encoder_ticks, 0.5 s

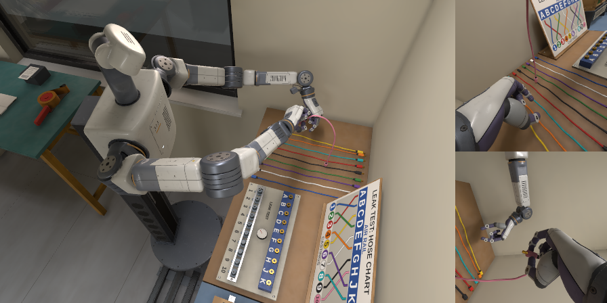R joints 111 10 -127 91 151 15 -82, 628 143 327, 72 30 -63, -12 94 31, 0, tips 16 37 103, 23 58 109, 6 46 62, -11 44 55, -22 42 50. L joints 52 32 -32 44 84 -74 -39, 661 300 115, -23 -30 -93, -80 60 0, 16, tips 15 -25 125, 15 -68 126, 6 -44 74, -9 -40 66, -22 -39 60. Torso joints 850. Base. Camera 504 -634 1203, -14 57 -81, 99 13 -8
3308,2160,608,3084,3762,2219,1114,0,16,37,103,23,58,109,6,46,62,-11,44,55,-22,42,50,2642,2415,1682,2553,3009,1208,1599,16,15,-25,125,15,-68,126,6,-44,74,-9,-40,66,-22,-39,60,850,0,0,2048

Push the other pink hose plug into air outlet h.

3313,2102,543,3226,3832,2463,984,0,20,50,97,21,43,99,6,46,63,-11,44,56,-22,41,51,2642,2415,1681,2553,3008,1208,1600,16,15,-25,125,15,-69,125,6,-44,74,-9,-40,66,-21,-38,59,850,0,0,2048
